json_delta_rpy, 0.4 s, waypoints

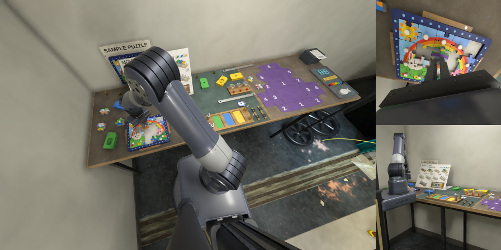R 414 351 61, 0 -1 -100, 63 -78 0, 10. Base. Camera 25 145 732, 46 -7 -88, -15 -99 0

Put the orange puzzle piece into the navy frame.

{"arm": {"position": {"x": -0.1, "y": -1.5, "z": 0.2}, "grip": 0.06}}
